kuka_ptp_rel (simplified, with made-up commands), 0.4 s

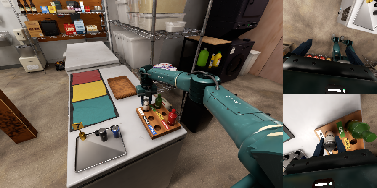R joints 81 28 -92 44 -92 80 -154, 620 -294 929, 0 -1 -100, -17 -99 1, 35. L joints 131 73 -103 121 -66 106 -129, 334 311 1184, 0 -1 -100, 1 -100 1, 110. Torso joints 459. Base. Head -24 36. Camera 110 -36 1404, 74 -33 -58, -41 -91 0

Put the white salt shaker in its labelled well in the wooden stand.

R: PTP_REL {A1 -0.41, A2 0.02, A3 -0.07, A4 0.23, A5 -0.10, A6 -0.44, A7 0.23}
R: GRIP(28.2)
